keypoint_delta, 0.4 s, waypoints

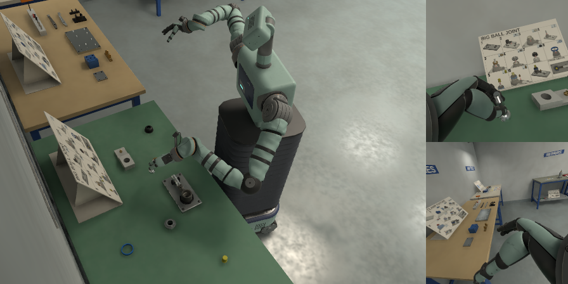R -157 1088 1697, -72 62 -32, -31 13 94, 81, tips 13 -10 103, 18 89 104, 3 90 105. L -161 1305 1031, -49 82 30, 67 15 72, 8, tips 13 -30 104, 20 -49 106, 5 -51 105. Base. Camera 2235, 6 74 67, 100 -8 0

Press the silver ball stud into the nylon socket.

R500499499500501501500500501 L605470396546510515550516535t502483494i498509497m500508496 B500500500
